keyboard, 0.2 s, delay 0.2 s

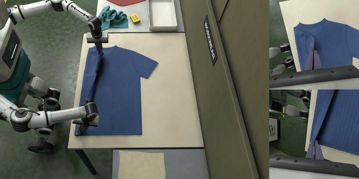R -306 1253 500, -38 92 0, 92 38 0, 4. L -224 1190 1009, 0 100 0, 100 0 1, 3. Base. Camera 1310, 0 85 52, 100 0 0

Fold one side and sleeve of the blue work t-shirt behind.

R> d1 f3 j1 x4 L> d5 f9 x3
